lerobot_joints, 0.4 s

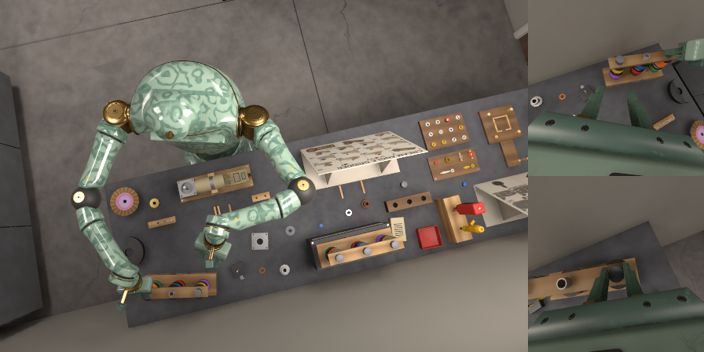R joints 106 20 -89 60 97 -80 -119, 740 -148 171, 53 5 -85, 10 -100 0, 26. L joints 122 37 -90 106 103 -85 -102, 588 105 280, 61 -21 -76, -33 -94 0, 43. Torso joints 260. Base. Camera 418 282 1405, -12 0 -99, -4 100 1
{"right_j1.pos": 105.8, "right_j2.pos": 20.1, "right_j3.pos": -89.0, "right_j4.pos": 60.2, "right_j5.pos": 96.5, "right_j6.pos": -80.4, "right_j7.pos": -119.5, "right_grip.pos": 24, "left_j1.pos": 122.1, "left_j2.pos": 37.2, "left_j3.pos": -90.4, "left_j4.pos": 105.9, "left_j5.pos": 102.6, "left_j6.pos": -85.1, "left_j7.pos": -101.7, "left_grip.pos": 39, "t1.pos": 260.1, "forward.pos": 0.0, "left.pos": 0.0, "turn_left.pos": 0.0}

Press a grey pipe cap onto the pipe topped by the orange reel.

{"right_j1.pos": 106.1, "right_j2.pos": 20.1, "right_j3.pos": -88.8, "right_j4.pos": 60.1, "right_j5.pos": 96.7, "right_j6.pos": -80.7, "right_j7.pos": -119.3, "right_grip.pos": 15, "left_j1.pos": 122.1, "left_j2.pos": 37.3, "left_j3.pos": -90.4, "left_j4.pos": 106.1, "left_j5.pos": 102.5, "left_j6.pos": -85.1, "left_j7.pos": -101.6, "left_grip.pos": 39, "t1.pos": 260.7, "forward.pos": 0.0, "left.pos": 0.0, "turn_left.pos": 0.0}
